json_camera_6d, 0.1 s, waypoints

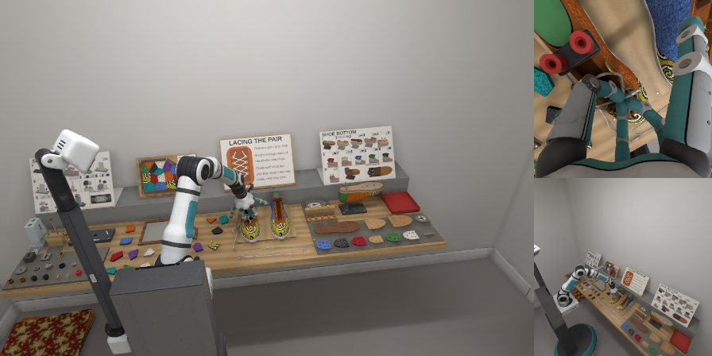R -86 193 1795, 26 73 63, 20 60 -78, 1, tips 0 -10 133, 102 -33 138, 7 9 133, -4 3 134, -101 -33 138. Base. Camera 1203, -5 -85 -53
{"arm": {"position": [-0.086, 0.193, 1.795], "rotation": [0.944, -0.329, -0.007, 0.202, 0.597, -0.776], "gripper": 0.001, "thumb": [0.000, -0.010, 0.133], "index": [0.102, -0.033, 0.138], "middle": [0.007, 0.009, 0.133], "ring": [-0.004, 0.003, 0.134], "little": [-0.101, -0.033, 0.138]}, "base": [0.000, 0.000, 0.000]}

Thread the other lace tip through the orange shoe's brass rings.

{"arm": {"position": [-0.085, 0.193, 1.795], "rotation": [0.944, -0.328, -0.007, 0.202, 0.597, -0.776], "gripper": 0.000, "thumb": [0.000, -0.007, 0.131], "index": [0.102, -0.034, 0.138], "middle": [0.005, 0.008, 0.131], "ring": [-0.001, 0.001, 0.132], "little": [-0.103, -0.034, 0.138]}, "base": [0.000, 0.000, 0.000]}
